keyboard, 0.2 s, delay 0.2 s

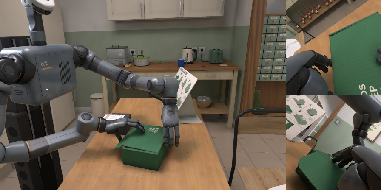R -65 462 853, 59 80 9, 80 -59 12, 95, tips 17 -7 122, 29 104 124, 6 105 125, -18 105 121. L 92 444 815, -1 97 22, -3 -22 97, 96, tips 17 13 122, 29 -109 122, 6 -107 125, -18 -107 121. Base. Camera 522, -1 30 95, 100 3 0

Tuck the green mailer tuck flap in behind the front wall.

R> d5 r2 q1 l1 x1 L> d7 w2 e4
